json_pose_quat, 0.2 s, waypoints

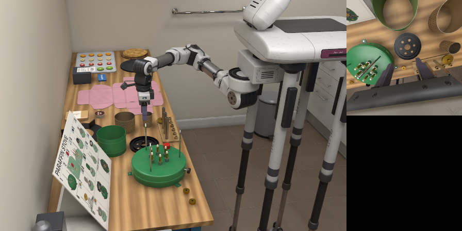R 660 -81 963, 0 0 -100, -2 -100 0, 60. Base. Camera 802 1393 1768, -16 -86 -48, -98 18 1
{"arm": {"position": [0.660, -0.081, 0.963], "rotation": [0.000, -1.000, 0.012, 0.000], "gripper": 0.060}, "base": [0.000, 0.000, 0.000]}

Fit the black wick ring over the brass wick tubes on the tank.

{"arm": {"position": [0.661, -0.095, 0.909], "rotation": [0.001, -1.000, -0.004, 0.000]}}
